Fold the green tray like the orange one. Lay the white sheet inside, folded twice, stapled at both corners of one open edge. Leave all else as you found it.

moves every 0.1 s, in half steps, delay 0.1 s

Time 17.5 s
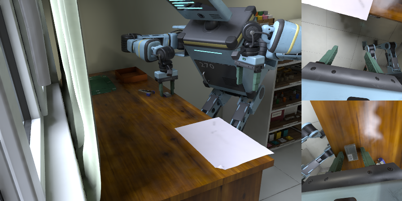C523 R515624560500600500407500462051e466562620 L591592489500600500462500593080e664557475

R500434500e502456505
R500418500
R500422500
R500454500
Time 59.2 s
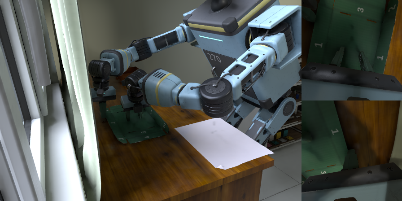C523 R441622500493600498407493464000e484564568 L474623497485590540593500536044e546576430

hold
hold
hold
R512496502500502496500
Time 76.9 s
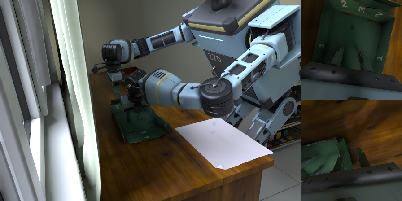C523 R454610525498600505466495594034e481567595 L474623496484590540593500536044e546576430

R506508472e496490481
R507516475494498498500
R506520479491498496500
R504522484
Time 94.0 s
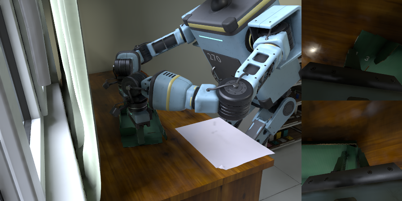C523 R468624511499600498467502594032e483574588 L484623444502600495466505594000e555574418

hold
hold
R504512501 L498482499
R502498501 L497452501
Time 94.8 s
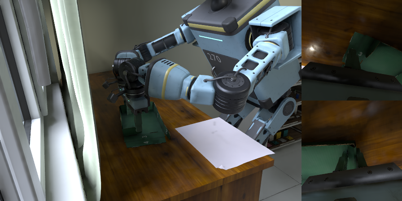C523 R468623511500600499466501594021e483573587 L482609446501600495465505594000e552568418

R494500511500500500490
R495500509500500500492
hold
R499500504500500500497 L502500507499500502500
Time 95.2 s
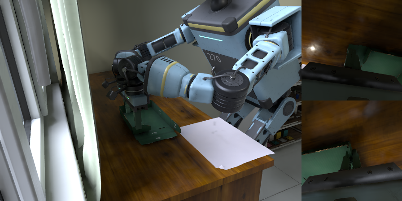C523 R467624513500600500465500594007e483573589 L482608446502600496465505594000e552567418

R487500506 L505500543498498516500
R475500510 L510500581499496532500
R470500512500500500509 L513498601500496539500
R470500512 L514496604500496539500
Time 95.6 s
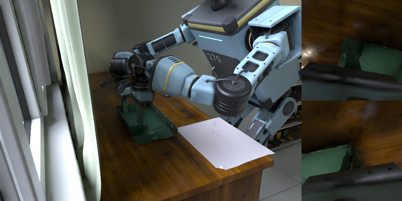C523 R463624515500600500465500594006e483573590 L484608458486599494463500593000e553570418

R469500509 L514498604500496539500e496526516
R470500510 L512498603500494539500
R482502508 L508498602500494539500
L503498604500496539500
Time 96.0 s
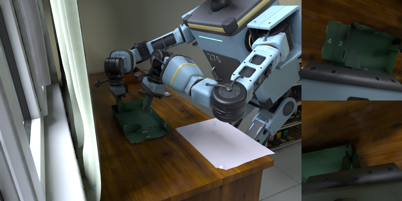C523 R457624517500600500465500594006e482572590 L487607480459591493461490592000e553576421

R500502500 L491500603500496539500
L477504600500496539500e466526568
R500500500 L467508599500496539500e465522575
L462508599500494539500e468522580
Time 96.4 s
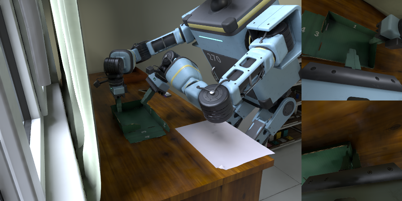C523 R457624517500600500465500594006e482572590 L484607502435575491463479591000e547583434

L460508598500494539500e472522586
L463506591499496536500e478518581
L479504556500498523500e487510551
L493502519
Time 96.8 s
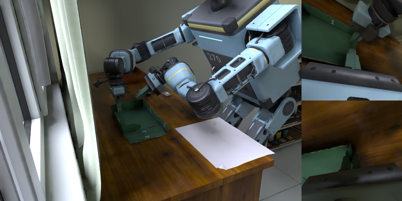C523 R457624517500600500465500594006e482572590 L476609522418556489467470589000e541587452

hold
L499500497
hold
hold
hold
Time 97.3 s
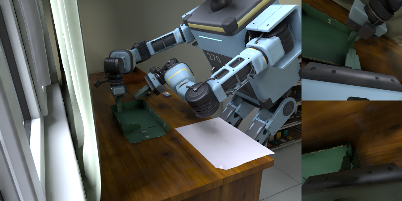C523 R457624517500600500465500594006e482572590 L476609523417554488467469589000e540588454

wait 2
R502500501 L500506500
L502514501
L502518501
L502518501
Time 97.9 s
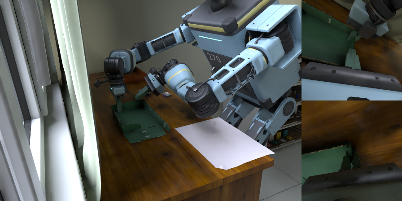C523 R457624517500600500465500594006e482572591 L476610523417554488467469589000e540588454

L502518501
L501516503
L502510501
L502508501
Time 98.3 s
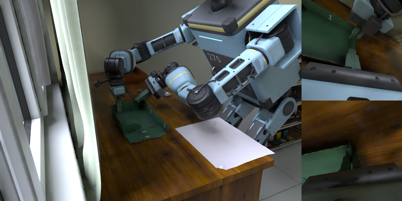C523 R457624517500600500465500594007e482572591 L476613523416554488467469589000e541590454

hold
hold
L504514500
L507520498
L507522498
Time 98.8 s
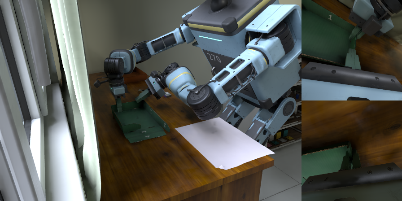C523 R457624517500600500465500594007e482572591 L476613523416553488468468589000e542590454

hold
R498498499
hold
hold
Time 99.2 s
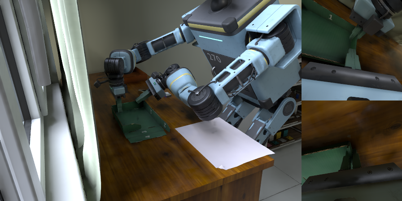C523 R457624517500600500465500594007e482572591 L476614523415552488468468589000e542591454

L506520502
L506524502
hold
hold
L500506500
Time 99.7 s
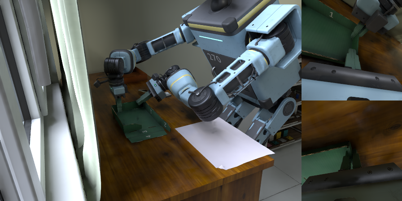C523 R457624517500600500465500594007e482572591 L477616523416553488468468589000e543592454

hold
hold
L500494500
L500482500e492486499
L499468502
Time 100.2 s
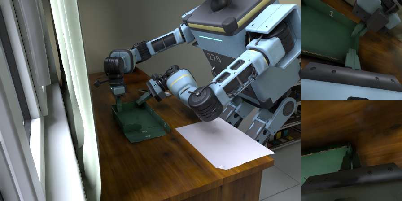C523 R457624517500600500465500594007e482572591 L477616523417554488467469589000e543592454

R500500500500500500510 L499464502
R502502501500500500507 L500476500
hold
hold
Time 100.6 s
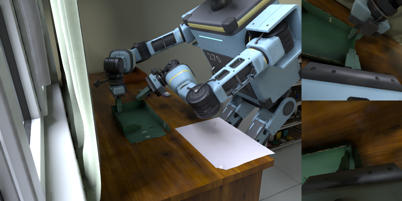C523 R457624517500600500465500594015e482572591 L477610523417554489467469589000e541589454

L500500500
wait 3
R500500500500500500516 L526486476
R500496500 L551472449e517496444
R501476498 L563468436e521492433
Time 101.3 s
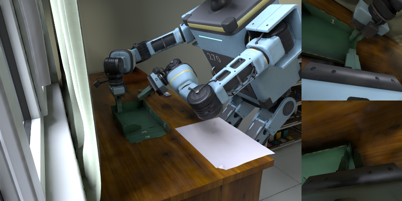C523 R457624518500600500465500594022e482572591 L481608520417554489467469589000e542589452

R501452498 L560470437498502499510e525488435
R498438499 L548478448491518490500
R500440500 L535490458484534481516
R500464500 L529500464481540478500
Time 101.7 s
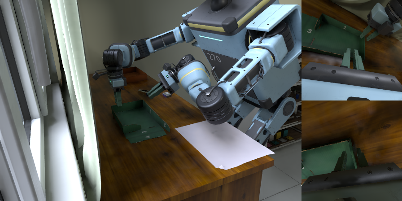C523 R457613517500600500465500594030e481568591 L492603508419558494474474593017e547586437

R503488499 L531504465481542478509
R523504490 L532506465479542477500e528448432
R545508477 L534508466479542477509e527442435
R556510472 L534508466481542478500
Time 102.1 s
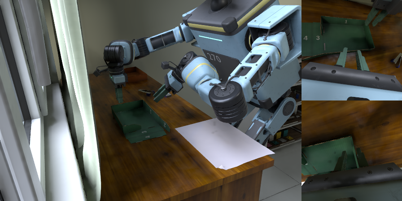C523 R460611516500600500465500594030e481567590 L499604500430571507502491600034e553577422

R550516474 L535510464481542478509
R532544484e507518494 L536508462481542478500
R511574493 L536510462479542477509
R500576500 L536508462479542477500
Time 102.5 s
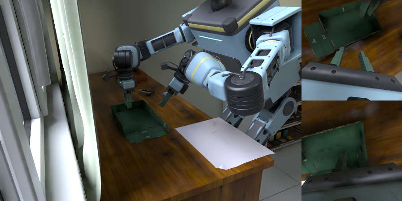C523 R469618511500600500465500594030e482570587 L506606492446583516532502595052e560566411

R500556500 L536508462481542478500
R500528500 L536508460481542478500
R500528500 L535512460480542475500
L529520462480544475500
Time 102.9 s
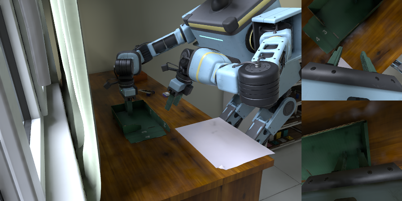C523 R469624511499600499465500594030e483574587 L514607484466592517560508580054e566558405

L526528465481544478500
L521538474481542478500e487490506
L513546482479542477500
L506548489479542477500
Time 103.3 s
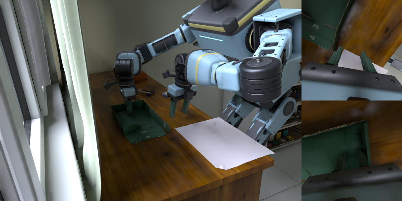C523 R469624511500600500465500594030e483574587 L520614477487599510583506556054e566554404

L497546490481540478500
L465530478488524487500
L430512465
L414502472
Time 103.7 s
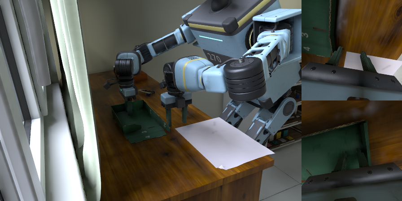C523 R469624511500600500465500594030e483574587 L516621474500600500594500535054e559556409

L417500494500500500500e463492529
L430500521
L445500539500500500492
L461502547
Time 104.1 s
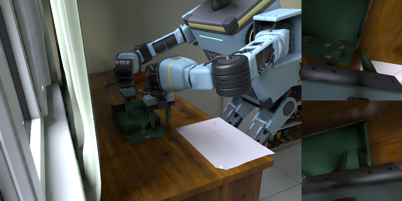C523 R469624511500600500465500594030e483574587 L501621475501600500594499535054e551555415

L471502547500500500477
L487502540
L501502530501500503480
R502528501 L509502516
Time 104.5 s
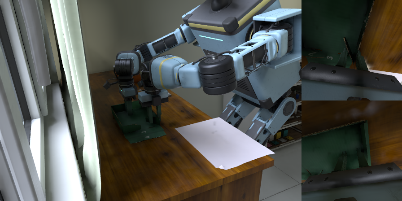C523 R469624511500600499465500594029e483574587 L497621484501600500594499535018e544556423

L510500508
L508502501
L504498500501500498506
L504480495
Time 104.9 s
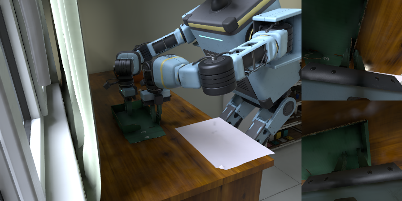C523 R468624511499600499465500594029e483574587 L498621486499600500594501535013e544556423

L504460491e501470492
L500452489e505466487
L497458484500496500496
L484470458498466499500
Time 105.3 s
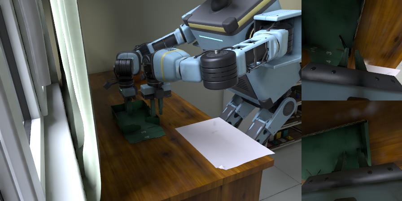C523 R468624511499600499465500594029e483574587 L499613484500600501594500535018e545552421

L470484427496434499496
L461492412497418501500
L459494410497414501500e524494475
L459494410497414501500e518490481
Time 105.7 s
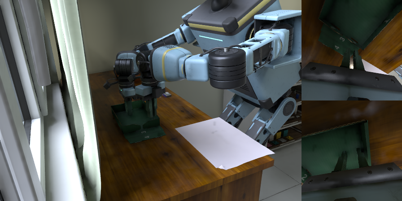C523 R468624511499600499465500594029e483574587 L493609469499600499567501574011e549550417

L461496412496416500496e514492486
L464510414496416500500e510502491
L466526421497416501495e506510496
L478556445497416501500
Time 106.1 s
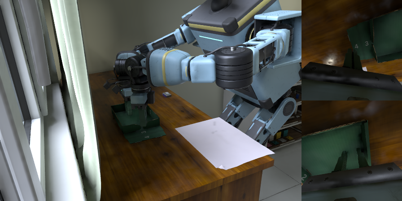C523 R468624511499600499465500594029e483574587 L486609450500600496510504599000e552549413

L494580472497422501500
L499574491497452501500
L498550499
L497524503500498500500
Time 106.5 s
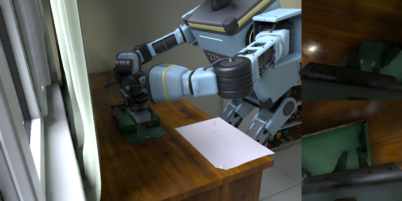C523 R468624511499600499465500594029e483574587 L484623445501600495465505594000e553556414

L497510503
L497508501
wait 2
L490504509
L484502515
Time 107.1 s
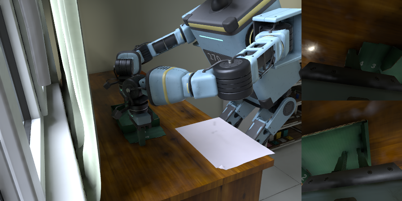C523 R468624511499600499465500594029e483574587 L484624445502600495465505593000e552557414

L482502519
L488502515
L493500512
L493500512
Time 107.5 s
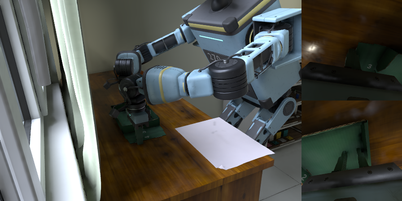C523 R468624511499600500465500594029e483574587 L482624447502600495465506593000e550557417

L492498514
L492494514
L492484514
L491476518
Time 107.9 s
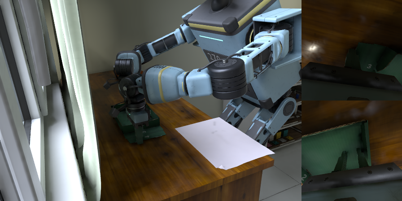C523 R468624511499600500465500594029e483574587 L482624447502600494464507593000e549557417

L489472524e492482503
L489474524
L490484520
hold
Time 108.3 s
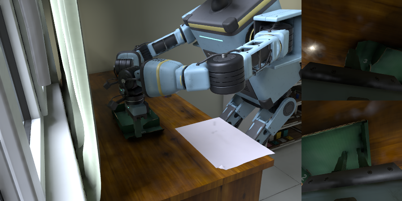C523 R468624511499600499466500594029e483574587 L481618450502600494465506593000e548554418

L495504509
hold
hold
L492502516
